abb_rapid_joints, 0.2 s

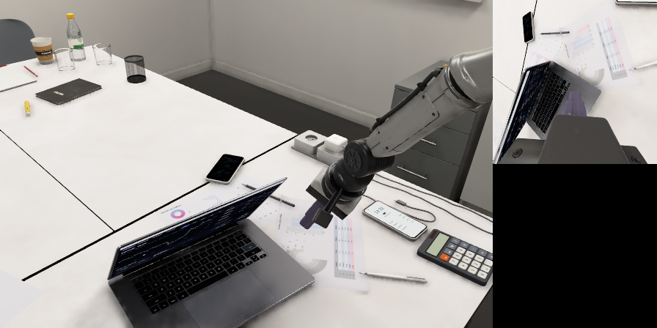R joints 59 6 34 103 3 8 62, 247 -403 155, 26 -41 -87, -77 46 -45, 0. Camera 371 247 694, -1 -85 -53, -100 0 1
MoveAbsJ [58.7,5.7,34.1,103.3,3.1,7.7,62.4], vmax, fine, tool0;
g_MoveTo 0.0;

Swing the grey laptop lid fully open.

MoveAbsJ [58.5,7.8,35.5,102.4,-2.9,2.9,77.4], vmax, fine, tool0;
